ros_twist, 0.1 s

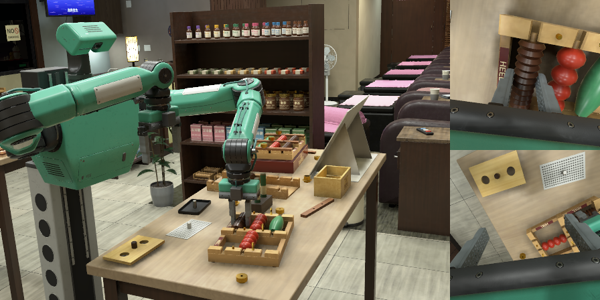R 489 -110 271, 0 0 -100, 0 100 0, 110. L 613 66 40, 0 0 -100, 94 34 0, 32. Base. Camera 1425 -1107 608, -57 78 -24, 81 58 -5

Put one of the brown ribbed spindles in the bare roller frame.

right_twist: {linear: {x: 0.000, y: 0.000, z: 0.000}, angular: {x: 0.00, y: 0.00, z: 0.00}}
right_gripper: {position: 0.110}
left_twist: {linear: {x: 0.004, y: 0.009, z: 0.000}, angular: {x: 0.00, y: 0.00, z: 0.00}}
left_gripper: {position: 0.001}
cmd_vel: {linear: {x: 0.000, y: 0.000}, angular: {z: 0.00}}
